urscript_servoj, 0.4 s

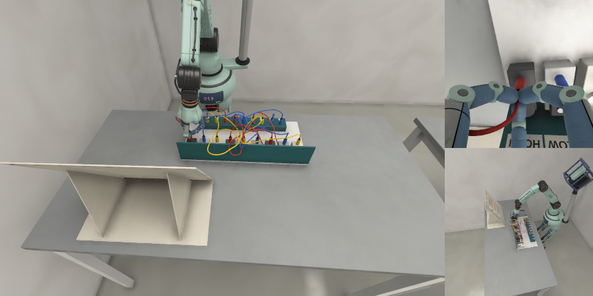R joints 10 26 99 -7 44 -47, 489 -114 77, 4 -12 -99, 73 68 -6, 2, tips 0 -10 133, 7 3 134, -8 5 133. Torso joints 255. Base. Camera 1130 -36 688, -67 6 -74, 11 99 -2
servoj([0.1670, 0.4460, 1.7330, -0.1302, 0.7600, -0.8228])
rq_move(252)
set_thumb([0.000, -0.010, 0.133])
set_index([0.007, 0.003, 0.134])
set_middle([-0.008, 0.005, 0.133])
set_torso([0.255])
set_base([0.000, 0.000, 0.0000])

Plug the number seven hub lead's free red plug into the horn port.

servoj([0.1657, 0.4724, 1.7316, -0.1336, 0.7396, -0.8173])
rq_move(255)
set_thumb([0.000, -0.004, 0.129])
set_index([0.000, 0.000, 0.128])
set_middle([0.001, 0.000, 0.128])
